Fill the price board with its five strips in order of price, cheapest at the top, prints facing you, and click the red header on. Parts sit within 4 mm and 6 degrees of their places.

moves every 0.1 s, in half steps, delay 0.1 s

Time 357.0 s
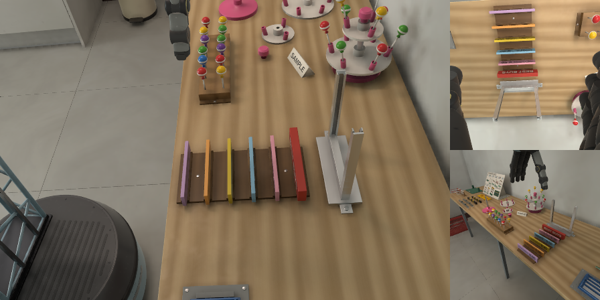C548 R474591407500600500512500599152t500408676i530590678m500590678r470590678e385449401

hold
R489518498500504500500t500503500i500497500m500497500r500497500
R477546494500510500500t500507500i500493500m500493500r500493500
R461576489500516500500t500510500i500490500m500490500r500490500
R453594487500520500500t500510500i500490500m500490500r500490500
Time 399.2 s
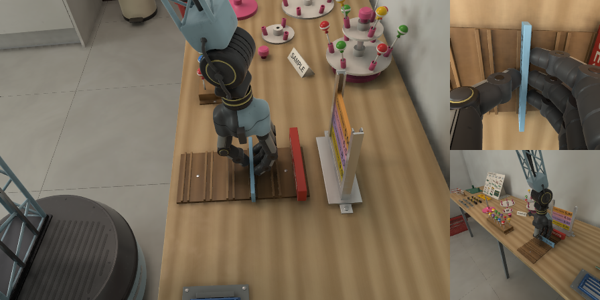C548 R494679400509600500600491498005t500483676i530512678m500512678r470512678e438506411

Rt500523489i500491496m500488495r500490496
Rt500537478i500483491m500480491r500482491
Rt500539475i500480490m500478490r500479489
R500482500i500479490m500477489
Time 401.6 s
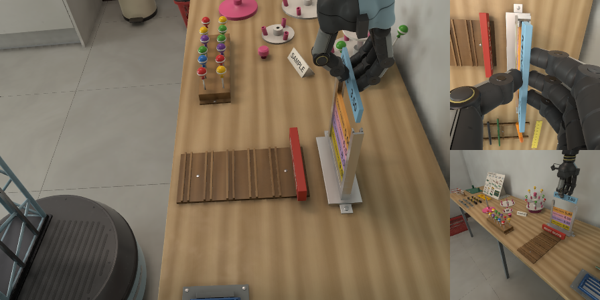C548 R542622399509599505600491498001t500487674i530511677m500511677r470511677e435500413

R502512498500502498500
R502524500499502496500
R500530500
R500526500
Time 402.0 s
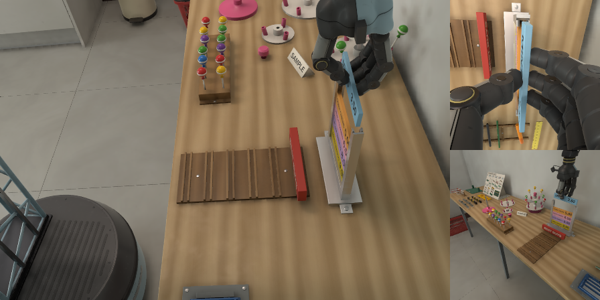C548 R542625399511599505599490497001t500487674i530511677m500511677r470511677e435500413

R499522496
R499520494
R500522498498500500500
R498526500494500499500
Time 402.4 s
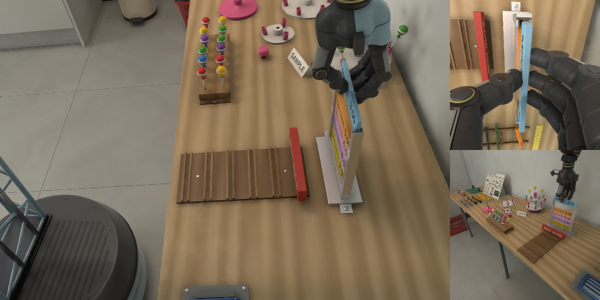C548 R542630398511599505599489497001t500487674i530511677m500511677r470511677e436502413

R500536502492500500500
R498542502492500500500
R500538502
R500526500498500500500
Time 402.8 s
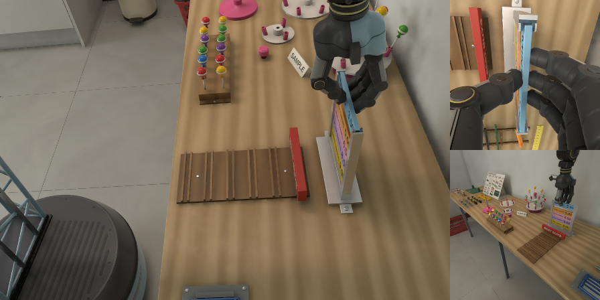C548 R542637399511599500599489498001t500487674i530511677m500511677r470511677e438506416

R500510500
hold
hold
hold
R500502500t500528484i500484493m500483493r500483492
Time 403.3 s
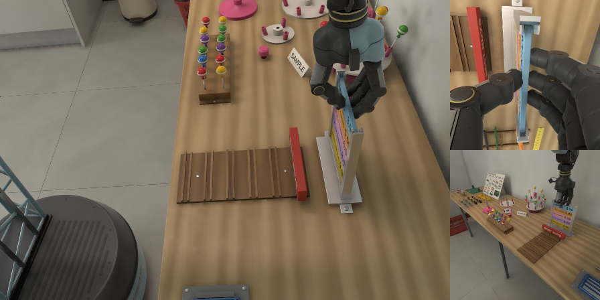C548 R542639399511599500599489498001t500487674i530511677m500511678r470511677e439508416

Rt500510496i500494498m500494498r500494498
Rt500499500i500501500m500501500r500501500
hold
Ri500501500m500501500r500501500
R500498500t500500499
R498476500t500498500i500503500m500503500r500503500
R492454500t500492500i500508500m500509500r500508500
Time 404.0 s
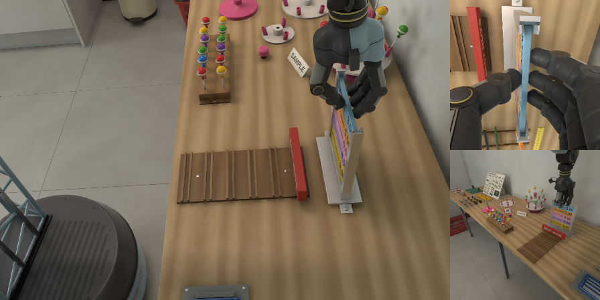C548 R542639399510599500599490498006t500484675i530513678m500513678r470513678e439508416

R464448501t500489501i500509500m500510500r500509500
R431464501t500492501m500507500
R409492503t500497501e459428512
R407516503r500501500
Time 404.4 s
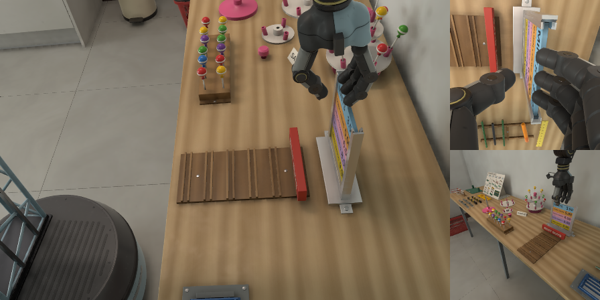C548 R533631399511599500599489498024t500475675i530522678m500522678r470522678e434498417

R428554508
R457582510501500504500
R481602510
R494604511
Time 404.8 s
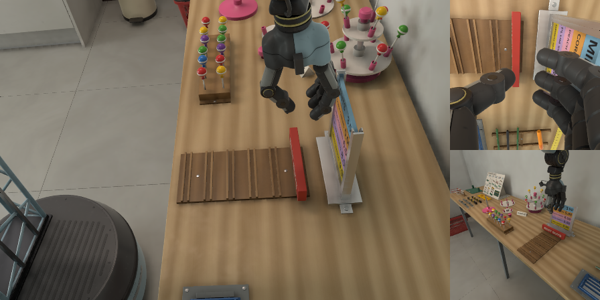C548 R520643400510600500599490498024t500476676i530522678m500523678r470522678e430493418

R498600509
R497592507
R499572504500500500500
R498550502
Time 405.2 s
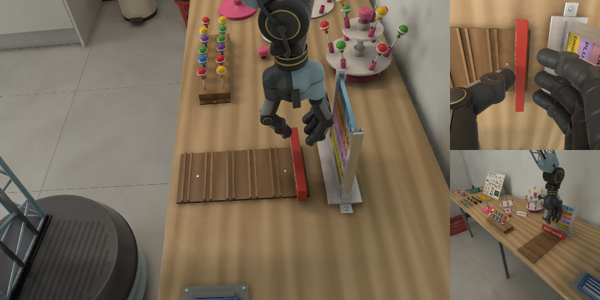C548 R520662402509600500600491498024t500476676i530522678m500523678r470522678e437506418

R500524500
hold
hold
hold
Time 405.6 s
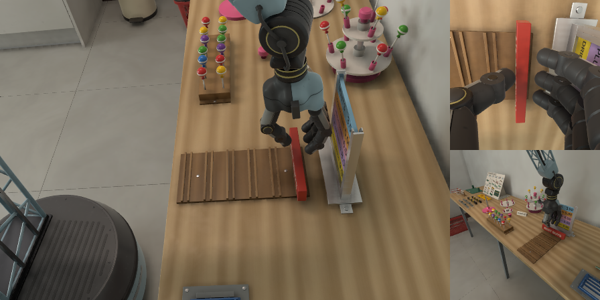C548 R520667402509600500600491498024t500476676i530522678m500523678r470522678e439510417

hold
R499510484
R498518470
R499526462
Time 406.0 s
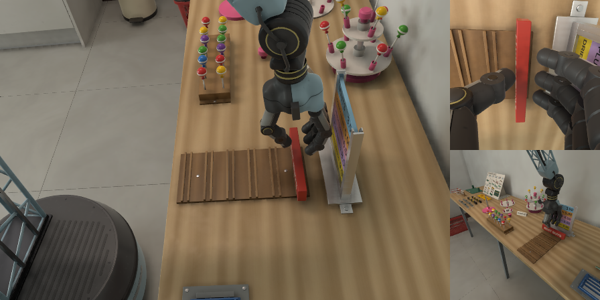C548 R519668401509600500600491498024t500476676i530522678m500523678r470522678e440511417

R500526469
R499530484
R499532494
R498524500
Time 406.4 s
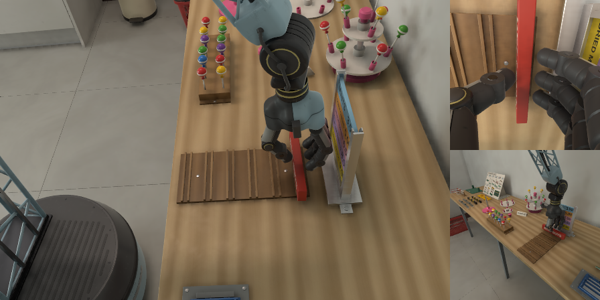C548 R519675396509600500600491498024t500476676i530522678m500523678r470522678e442516412

R498510500
hold
hold
hold
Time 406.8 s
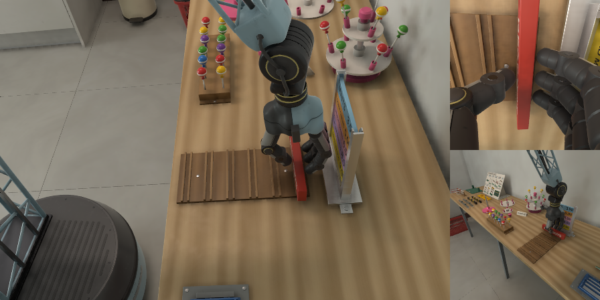C548 R519676396509600500600491498024t500476676i530522678m500523678r470522678e442517412

Rt500504500i500498500m500497500r500497500
Rt500505500i500496500m500495500r500495500
Rt500505500
Rt500505500i500496500m500495500r500495500
Rt500501500i500496501m500495500r500499500
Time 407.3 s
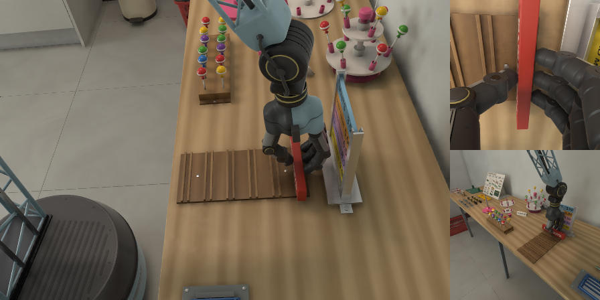C548 R519676396509600500600491498015t500480676i530519678m500518678r470518678e442517412

Rm500500499
Rt500509496i500497498m500496498r500495498
Rt500526488i500490495m500488495r500487495
Rt500539478i500482491m500480492r500479491
Rt500540475i500479490m500477490r500477490
